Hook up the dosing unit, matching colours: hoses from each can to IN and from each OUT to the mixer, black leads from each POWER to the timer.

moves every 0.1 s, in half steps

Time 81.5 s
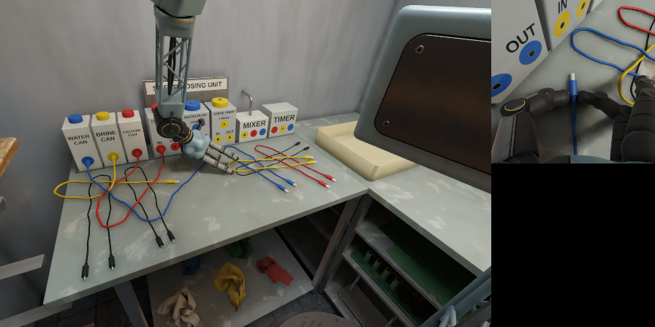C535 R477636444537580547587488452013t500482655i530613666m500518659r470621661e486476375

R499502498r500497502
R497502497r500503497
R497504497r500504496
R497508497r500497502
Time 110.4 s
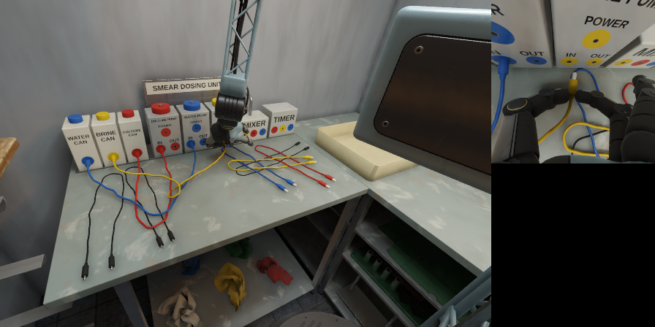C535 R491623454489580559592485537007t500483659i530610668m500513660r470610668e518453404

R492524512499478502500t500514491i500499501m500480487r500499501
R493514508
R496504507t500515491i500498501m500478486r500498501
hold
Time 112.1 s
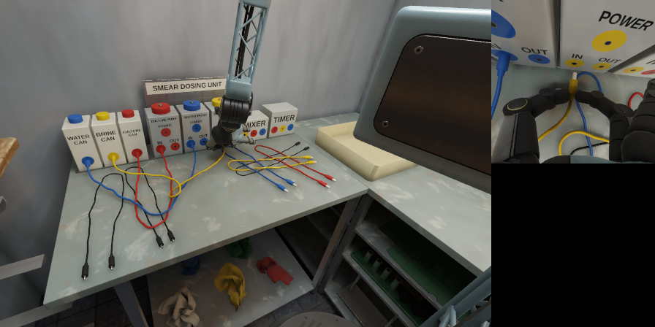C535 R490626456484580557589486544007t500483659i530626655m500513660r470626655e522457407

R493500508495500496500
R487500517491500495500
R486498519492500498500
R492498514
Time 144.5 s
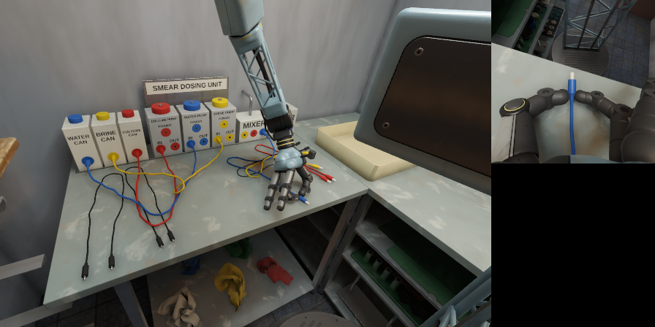C535 R560636392531580448423489438008t500481656i530622660m500513660r470622659e495481387

Ri500493506r500493506
Ri500492506m500497499r500492506
Rt500502501
R498504499t500504500i500498502m500494497r500493506
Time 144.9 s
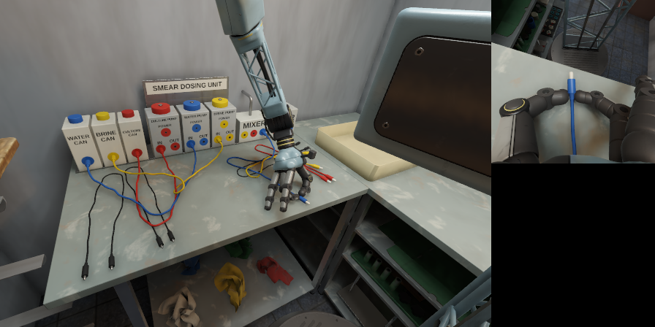C535 R560635392530580448423488438008t500481656i530613667m500512660r470620661e496481388

R498488499t500512496i500497502m500483490r500492506
R498470499t500519489i500496502m500471479
R500452500t500524484i500495503m500466472r500493505
R499444498500504500500t500521486i500492505m500469477r500492505e499448498
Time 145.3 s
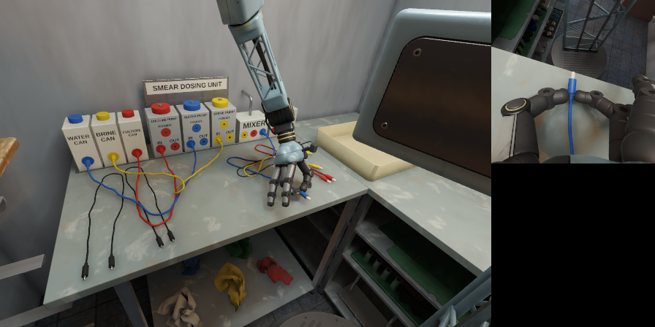C535 R560628392530580448423489438007t500481659i530609669m500511659r470611667e495476386

R495450496500512500500t500520487i500492505m500472481r500492505e505452504
R490462493498520499500t500517489i500492505m500477486r500492505e512464510
R481478488499534498500t500514491i500491504m500482490r500492505e521476521
R473492484501548498500t500515490i500494503m500481488r500492504e529486529
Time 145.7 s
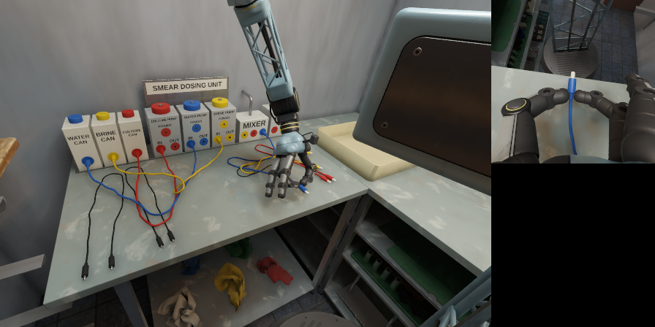C535 R556621390520580443411489455007t500482659i530598675m500512660r470602674e497467389

R472500481501556498500i500496502m500480488r500495502e537490536
R470502481501558498500t500517488i500496501m500476484
R467500484500558500500t500519487i500497501m500473481r500497501
R463500483500560500500t500521485m500470477r500497501
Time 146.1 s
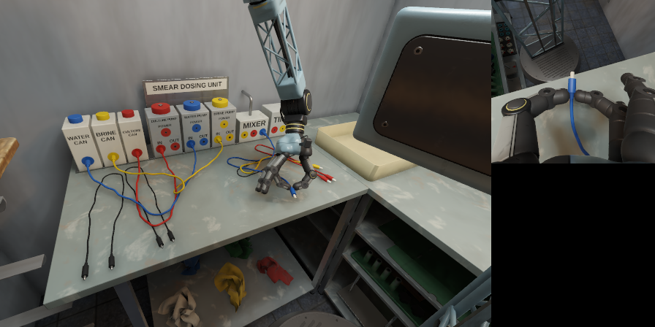C535 R548621386495580440400491496007t500482659i530594676m500512661r470597675e505464396

R465500484498560499500t500523483m500467474
R462500487498560499500t500525481m500464470
R458498488501558498500
R455494491501558498500
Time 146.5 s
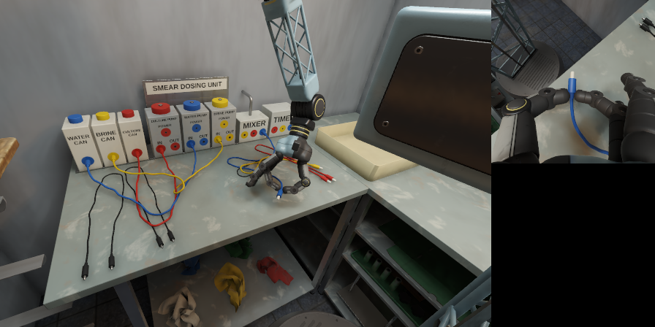C535 R539621383471580448408493539006t500482659i530594676m500512661r470595676e513461401

R454492493498560499500
R453492497498560499500
R452492501500560500500
R450492500500558500500
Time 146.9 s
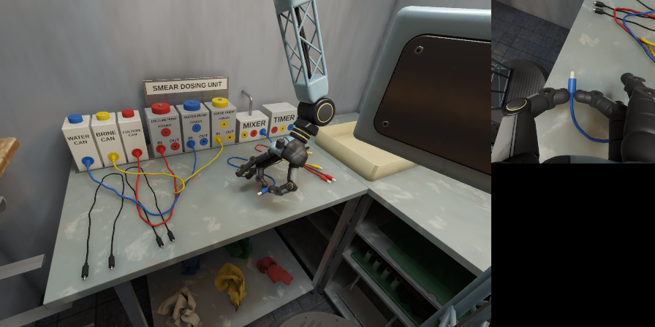C535 R530620383454580462430494572006t500482659i530594677m500512661r470595676e520456405

R451492504498558499500
R454492509498558499500
R455492512498558499500
R456494514498560499500
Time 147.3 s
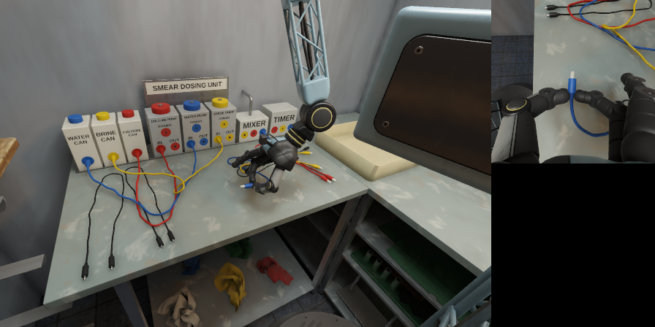C535 R518618386442580487473496596006t500482659i530594677m500512661r470595676e524452407

R457496519498560499500e497496497
R457496525500558500500
R454496530500558500500
R454498537498558499500
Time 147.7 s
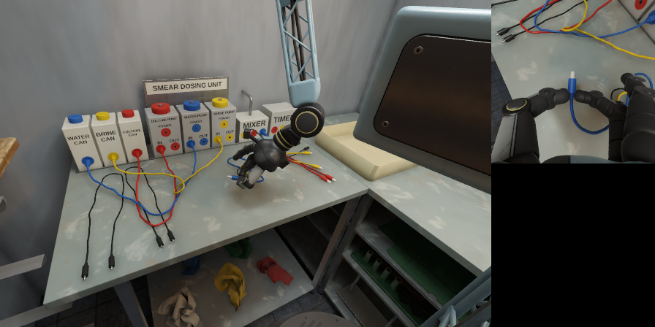C535 R508617393442581512517498599006t500482659i530594677m500512661r470595676e523450406

R454498543498558501500e479490486
R452498551498558501500t500525479m500464471e473490479
R449498560500558500500
R449498568500556500500
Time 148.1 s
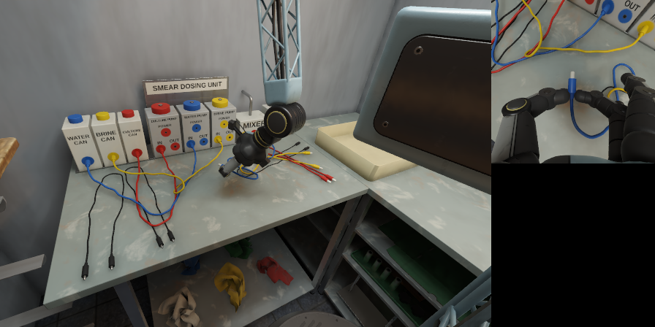C535 R499617403450581531553500585006t500482659i530594677m500512661r470595676e519448403

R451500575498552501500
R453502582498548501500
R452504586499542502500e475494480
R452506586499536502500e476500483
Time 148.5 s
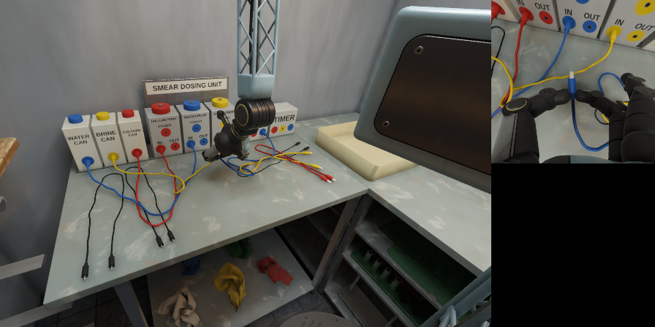C535 R488617423464581547581503558006t500484657i530594677m500513662r470595676e515446400

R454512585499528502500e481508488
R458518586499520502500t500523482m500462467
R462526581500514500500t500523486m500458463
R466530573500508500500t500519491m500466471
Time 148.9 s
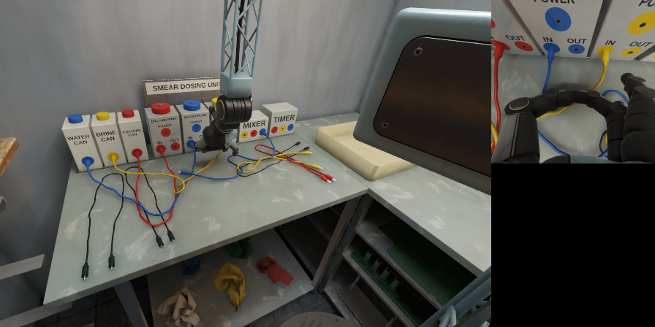C535 R479622441470581551589504545000t500490653i530594677m500506659r470595676e513450399

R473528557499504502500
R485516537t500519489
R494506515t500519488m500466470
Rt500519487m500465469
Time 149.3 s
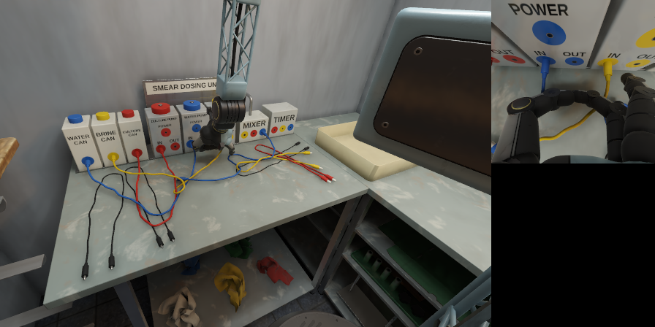C535 R476625448470581551589505544000t500491654i530594677m500506660r470595676e513455401

hold
Rt500517489i500495502m500468472r500495502
R500496494500496500500t500515490m500471475r500494503
R497482476502482499500t500506495i500507497m500483485r500506497
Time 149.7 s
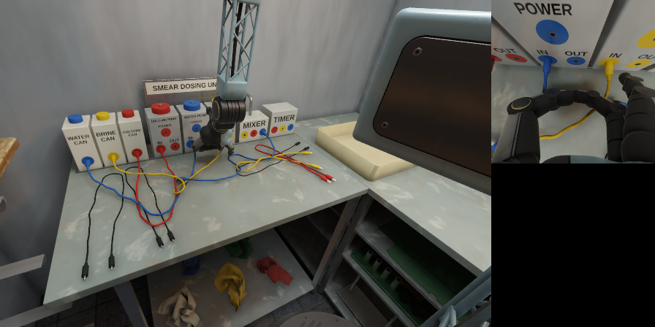C535 R476625447469581550588505547000t500491654i530590678m500506660r470591678e513455401

R496468457507466498500t500493500i500521489m500503496r500523487
R496462443509454496500t500485503i500523487m500516500r500526485
R494466436509448496500t500485504i500517490m500517502r500524484
R491474433509446498500i500516489m500513503r500515489
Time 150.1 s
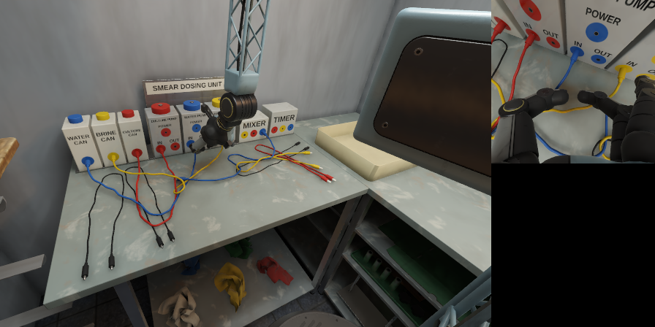C535 R474617434455579543567498574018t500478656i530615665m500520660r470619662e517448401

R491484433508446500500t500495502i500512491m500505501e518490509
R492494433508444500500t500499501m500501500e512500508
R493502431510444501500m500499500
R491508431510446503500t500501500
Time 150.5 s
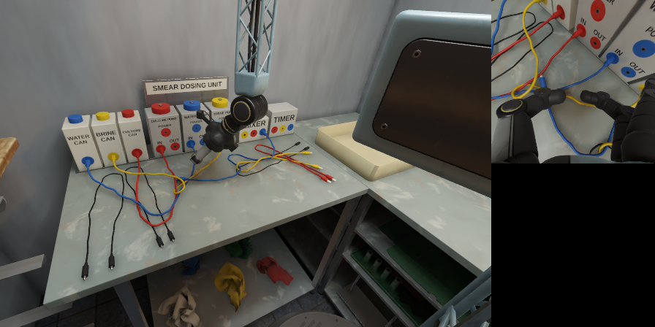C535 R472616419441576527531491595023t500476657i530624657m500522660r470624657e518447402

R491512431507448504500t500501500m500498500
R492516433507454504500t500501500
R493518440505464504500
R492522456501478502500
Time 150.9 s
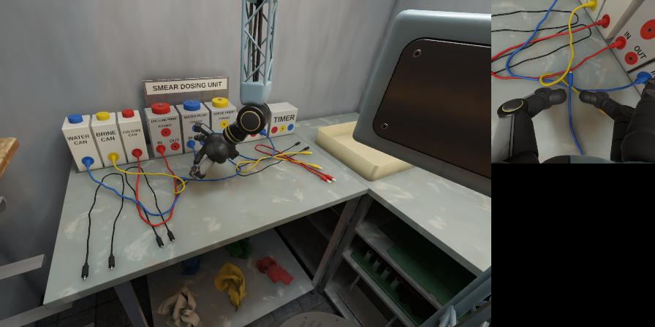C535 R470619406434574513504486599021t500477657i530625657m500521660r470624657e518452403

R493520475501488502500t500502501m500499500
R497514489e490516497
R501508496
hold
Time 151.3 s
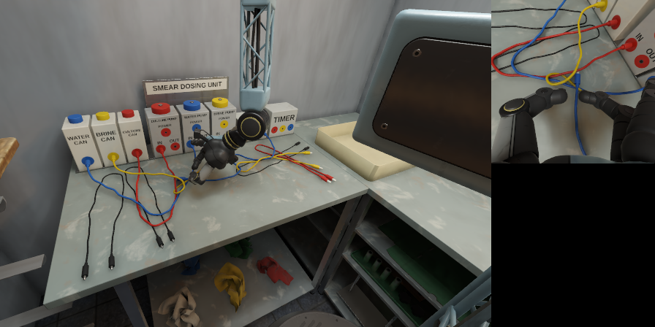C535 R469622403433573509498486599018t500478658i530625657m500520660r470624657e516455403

hold
hold
hold
R501492504497504482500
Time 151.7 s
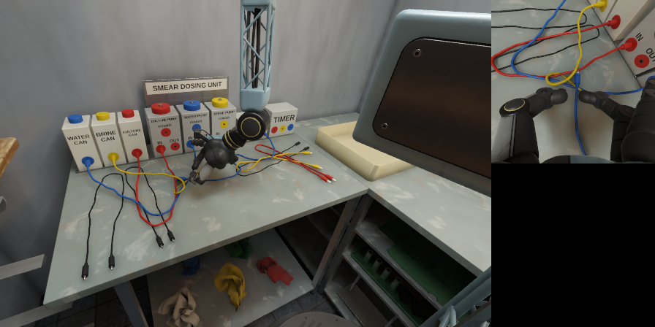C535 R470622403434574509499486599018t500479658i530625657m500520660r470624657e516455403

R504488509493508467500
R504496509492510456500
R507510510490512449500e448456443
R506522514490514449500e453478453
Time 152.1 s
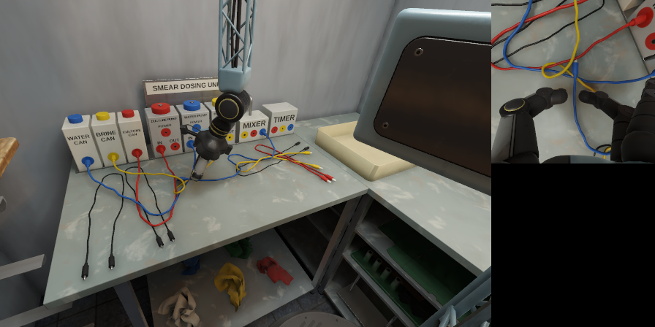C535 R471623405461592508504493600018t500479658i530625657m500520660r470624657e509444394

R506532516491512452500e471506477
R507540512492508462500e481528492
R505544510495506476500e487538500
R505542506
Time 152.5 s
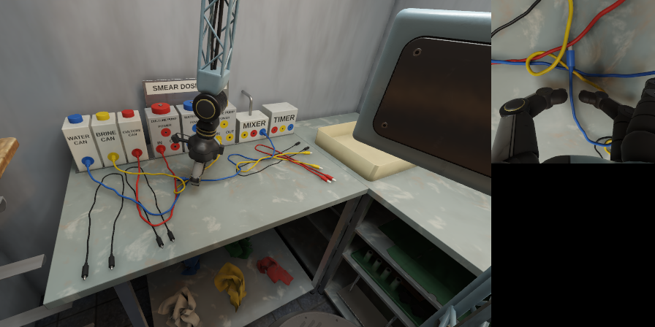C535 R473632408484599504509497600018t500479658i530625657m500520660r470624657e505449393

R502534501
R501524498501500498500
R498516499
R500510500
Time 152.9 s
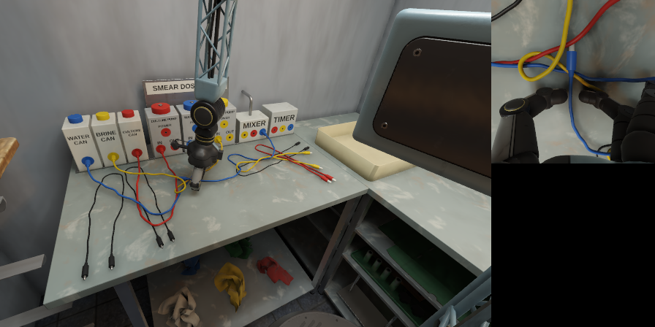C535 R473636408485599505509497600018t500479658i530625657m500520660r470627655e503454392

R502506499
Rt500499500r500497503
Rr500496503
Rr500496504
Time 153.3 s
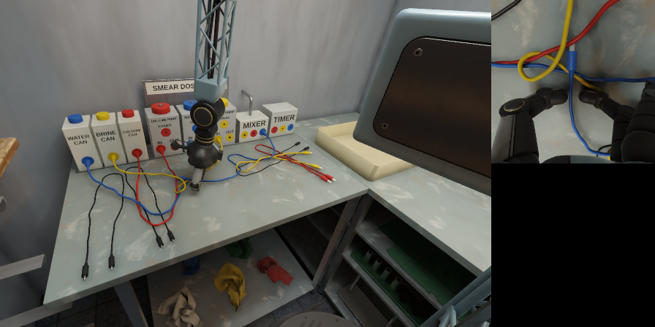C535 R472637408485599505509496600017t500479657i530625657m500519660r470627655e503454392

Rr500496504
Rt500500501m500499500r500497503
Rt500504501m500495500r500498502
hold
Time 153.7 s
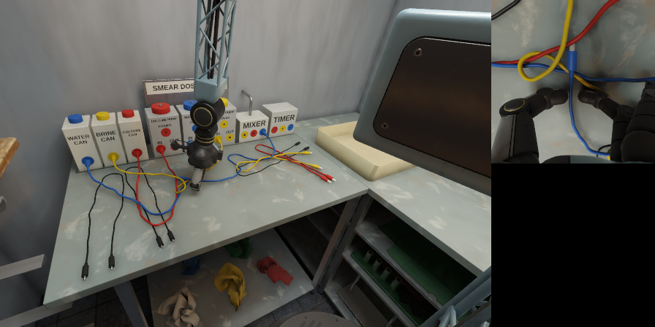C535 R473637408485599505509496600016t500479657i530625657m500518660r470626656e502454391

Rm500495500
Rt500503501m500495500
Rt500503500m500495500
Rm500495500
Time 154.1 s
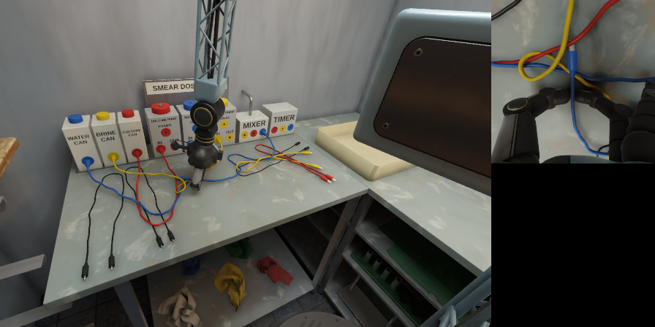C535 R473636407485599505509496600005t500484657i530625657m500511660r470627655e502454391

Rt500504500m500495500
Rm500495500
Rt500504500m500495500
Rt500502499m500496498
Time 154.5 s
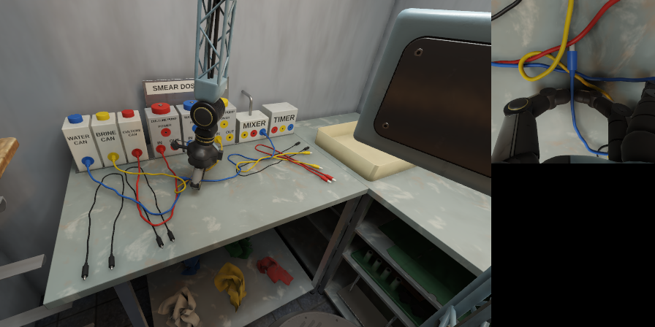C535 R473636407485599505509496600002t500484658i530625657m500510661r470626655e502454391

Rt500504498i500496503m500492496r500494505
R502504501t500506496i500493506m500489493r500490508
R502498501i500493506m500489494r500491508
R502490499t500506497i500492506r500493506
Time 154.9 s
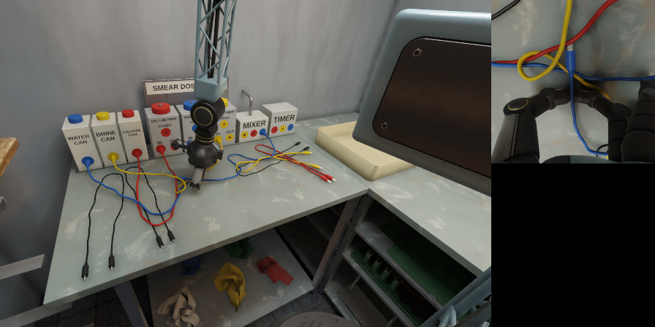C535 R473636408485599505509496600002t500485657i530618662m500509660r470624658e503454391

R502482499i500492506r500493506
R502478499i500492506r500493506
R507478498498504501500i500492505r500492506
R514482494500506500500t500505498i500492505m500491495r500492506
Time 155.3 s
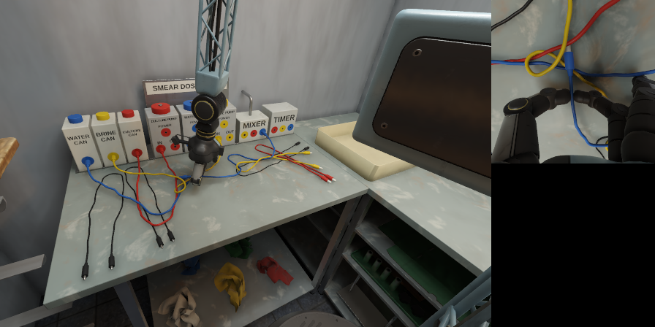C535 R474631407485599505510497599002t500485657i530608670m500509660r470617664e504450392

R527488487500512500500i500493504m500492496r500492506
R537492482500518500500i500492504m500491495r500492505
R548496479498522499500t500506497m500490494r500492505
R552500478498524499500i500494503m500489494r500492505
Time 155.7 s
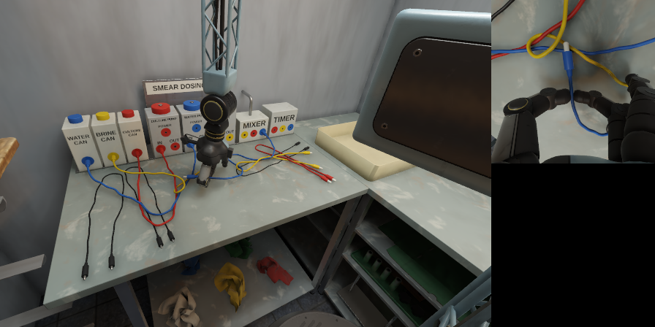C535 R483630403486599507524497597002t500485657i530600674m500509660r470607670e502446388

R553502476500522500500i500494503r500492505
R550502477500522500500t500504498m500492496r500492504
R539508480500518500500m500493497r500496502e485506487
R531514486500514500500m500492496r500497501
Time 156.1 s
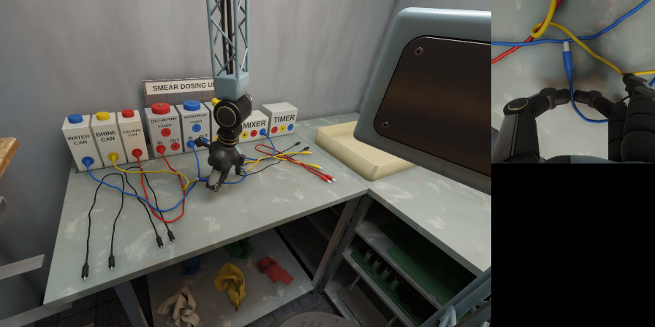C535 R491631399487599509537497593002t500484658i530597675m500509660r470599674e499447386

R520518489500508500500m500493496r500496501
R507516496500504500500t500503499i500501499m500495497r500498501
R502512501i500504498m500494497r500501500
R500510500t500504498i500503498m500493496r500499500
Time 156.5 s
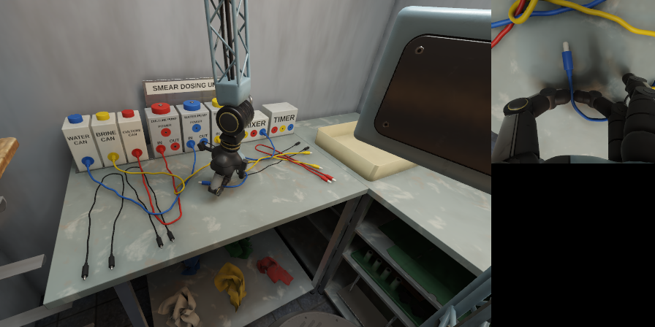C535 R494633398488599510540496591002t500484658i530597675m500510660r470599674e497449384

Ri500501500m500492496r500498501
R502508501t500505497i500498501m500491495r500496502
hold
Rt500506497i500498501m500489494r500496502
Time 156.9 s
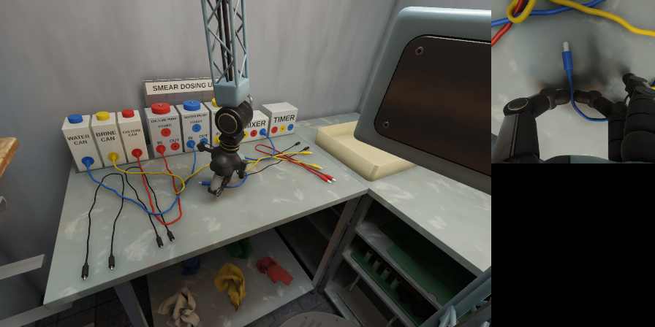C535 R494634398488599511540495591002t500485657i530596676m500509660r470599674e495450382

Rm500490494
Rt500503498i500505497m500494496r500502499
Rt500498499i500517490m500502498r500514492
Rt500494500i500521487m500509499r500522486
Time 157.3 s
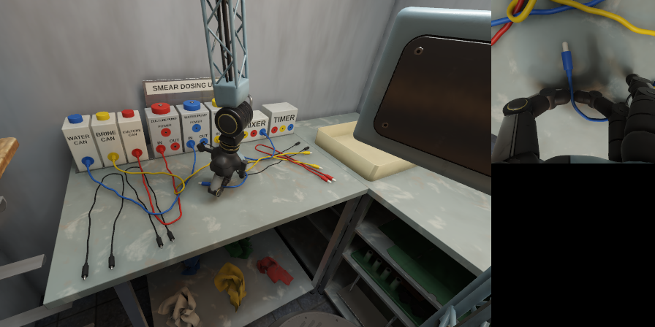C535 R494634398488599511540495591004t500484657i530605671m500511660r470606671e495450382

Rt500494501i500521486m500510500r500514491
Rt500494501i500515489m500510501r500518486
Ri500509493m500505501r500514488
Rt500499500m500501500r500513488
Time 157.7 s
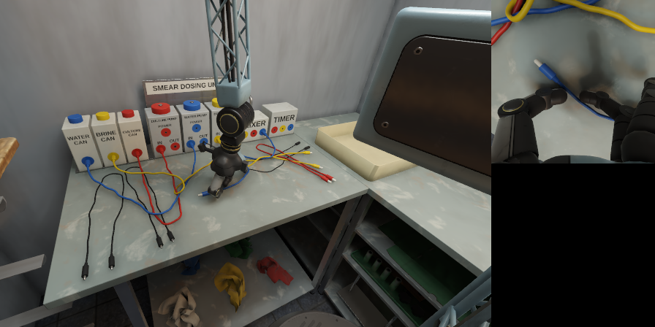C535 R494635398487599509541497591019t500478658i530623658m500521660r470624657e497450385

Rm500499500r500508492
hold
R500498500r500503497
Rr500500499
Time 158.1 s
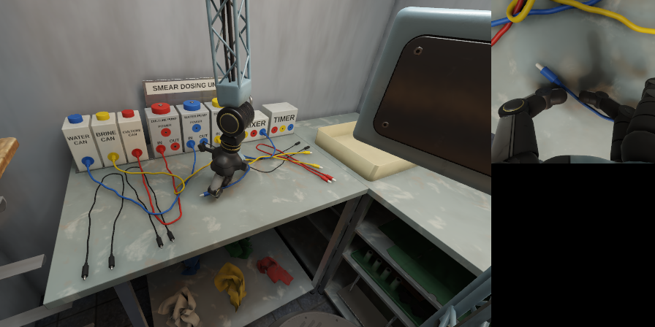C535 R494634398487599509540497591019t500478658i530624657m500520660r470631651e498450386

R499496502r500498501
R495484503r500498502
R489468501503498503500r500499501
R490458499507490510500r500498502
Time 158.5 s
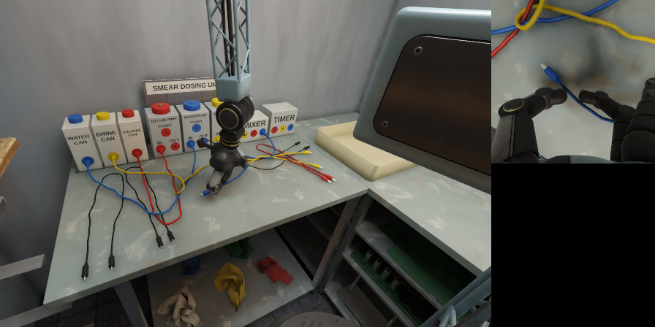C535 R492630398485598511539496592019t500478658i530624657m500520660r470627654e498447385

R493454496511484520500r500497503
R500458494514480529500e502484494
R505464491517476534500
R506472487518472539500
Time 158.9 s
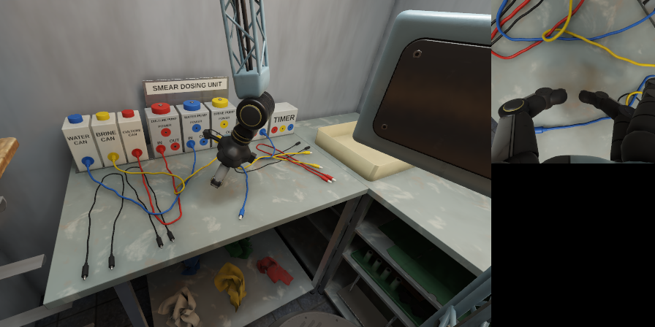C535 R492621397462591517524492597019t500478658i530624657m500520660r470625656e498443383

R505480489517472541500
R507492492513474539500
R505504491509478534500
R504514493505486524500
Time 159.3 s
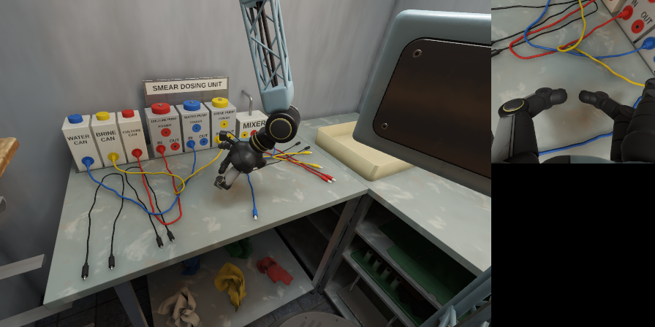C535 R492619395438577516509487599019t500478658i530624657m500520660r470625657e504453392

R503520497504492514500e510546522
R501516498502496507500e504534509
R498508499e499516502
R500504500
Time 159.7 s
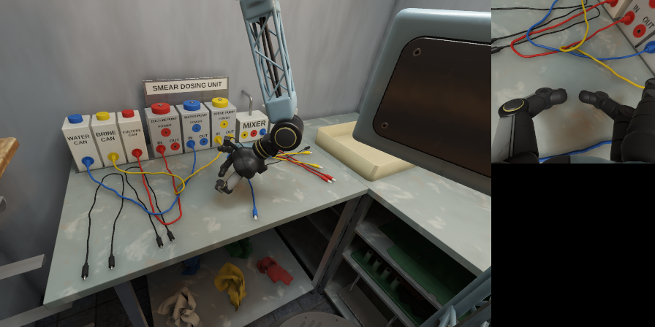C535 R492622394434574515507486599019t500478658i530624657m500520660r470625657e505460395

hold
R500500500
hold
hold
R511488499500482500500
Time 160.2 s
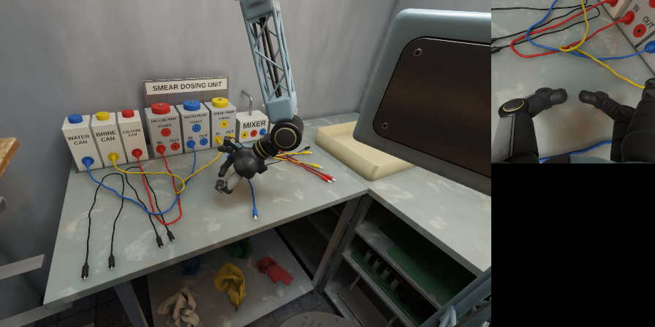C535 R492622394434574514505486599019t500478658i530624657m500520660r470625657e505460395

R522478496500464500500
R530478496500454500500e518480511
R533486495498446499500e512494508
R535492496498442499500e505502504
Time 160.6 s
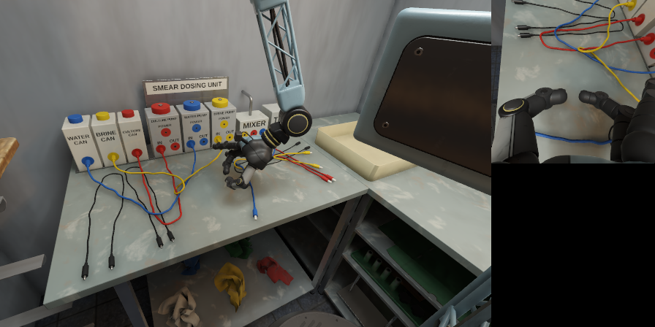C535 R498618393434574490469486594019t500478658i530624657m500520660r470625657e508456397

R535496496498442499500e498508499
R535498496498442499500e493512496
R533500495500440500500e488516492
R533500493500440500500e479518486
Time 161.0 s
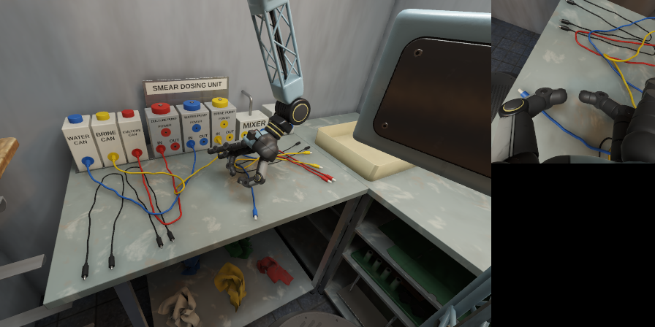C535 R506617391444574462432486572019t500478658i530624657m500520660r470625657e506458396

R533498495498440499500
R531498494498442499500
R531500493500442500500
R532500491500442500500
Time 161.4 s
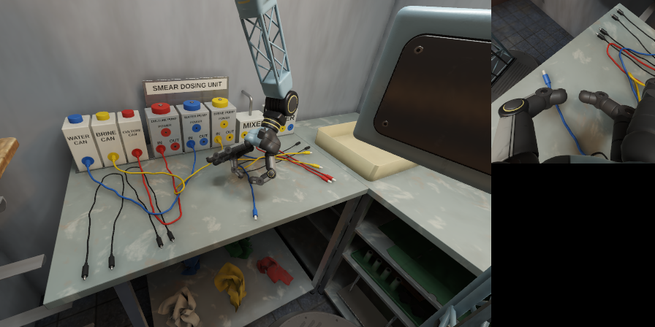C535 R514617389466574442408486536019t500478658i530624657m500520660r470625657e501462392

R530502490498442499500
R532510491499448498500
R532520489501456498500
R526526489500470500500
